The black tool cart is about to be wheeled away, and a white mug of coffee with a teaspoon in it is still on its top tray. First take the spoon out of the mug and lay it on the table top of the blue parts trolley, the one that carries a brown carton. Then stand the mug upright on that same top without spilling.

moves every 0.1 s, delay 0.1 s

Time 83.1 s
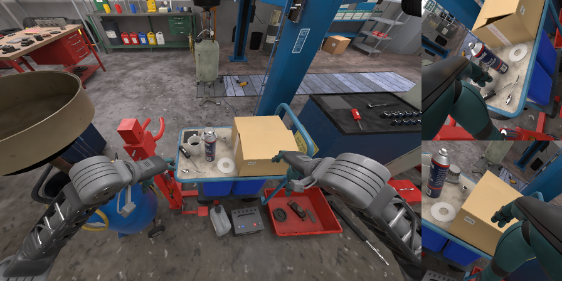C550 R558610304500600500501500600096t515487623i524606624m507606625r490540566e623610237 L454617305487598512434500425096t515513623i524394624m506394625r490460566e382620241 E500550

hold
hold
hold
hold
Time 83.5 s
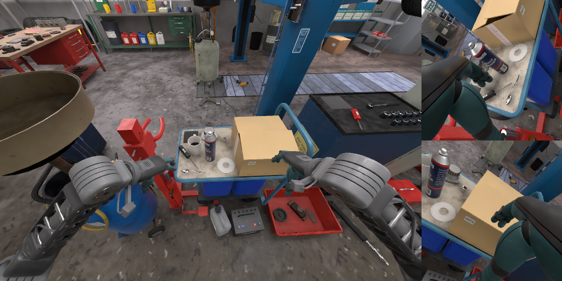C550 R558610304500600500501500600096t515487623i524606624m507606625r490540566e623610237 L454617305487598512434500425096t515513623i524394624m506394625r490460566e382620241 E500550

hold
hold
hold
hold
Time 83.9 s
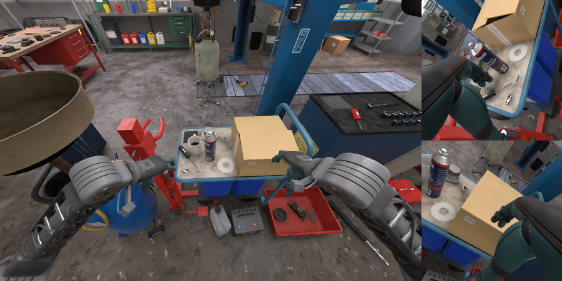C550 R558610304500600500501500600096t515487623i524606624m507606625r490540566e623610237 L454617305487598512434500425096t515513623i524394624m506394625r490460566e382620241 E500550

done
